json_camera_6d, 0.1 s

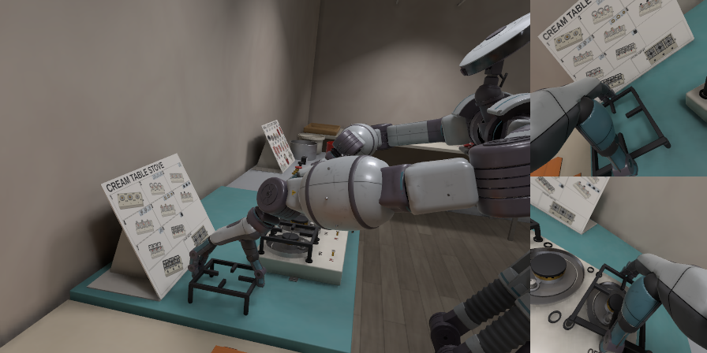R 152 90 1505, -10 97 22, -96 -15 22, 119, tips 22 -23 147, 31 137 150, 6 136 152. L -90 242 1004, -8 97 24, 96 14 -22, 119, tips 22 22 147, 30 -137 149, 6 -137 150. Base. Camera 532, 8 -97 -24
{"right": {"position": [0.152, 0.090, 1.505], "rotation": [-0.243, 0.193, -0.951, -0.965, -0.152, 0.215], "gripper": 0.119, "thumb": [0.022, -0.023, 0.147], "index": [0.031, 0.137, 0.150], "middle": [0.006, 0.136, 0.152]}, "left": {"position": [-0.090, 0.242, 1.004], "rotation": [0.249, -0.217, 0.944, 0.965, 0.141, -0.222], "gripper": 0.119, "thumb": [0.022, 0.022, 0.147], "index": [0.030, -0.137, 0.149], "middle": [0.006, -0.137, 0.150]}, "base": [0.000, 0.000, 0.000]}

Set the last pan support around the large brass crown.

{"right": {"position": [0.152, 0.090, 1.505], "rotation": [-0.243, 0.194, -0.951, -0.965, -0.152, 0.215], "gripper": 0.119, "thumb": [0.022, -0.024, 0.147], "index": [0.031, 0.138, 0.150], "middle": [0.006, 0.137, 0.152]}, "left": {"position": [-0.088, 0.228, 1.002], "rotation": [0.247, -0.217, 0.944, 0.965, 0.139, -0.221], "gripper": 0.119, "thumb": [0.022, -0.003, 0.152], "index": [0.029, -0.116, 0.155], "middle": [0.005, -0.124, 0.153]}, "base": [0.000, 0.000, 0.000]}
